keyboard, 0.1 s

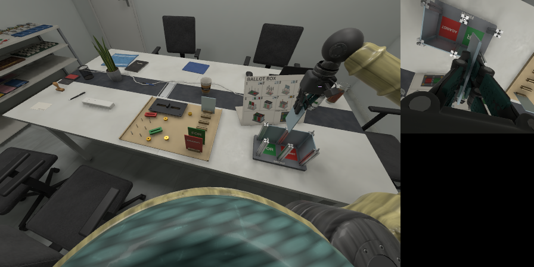R 409 396 456, 1 100 0, -98 1 21, 3. Base. Head -15 51. Camera 709, 0 78 63, 100 0 0

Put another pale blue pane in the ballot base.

> d9 f7 s6 x3
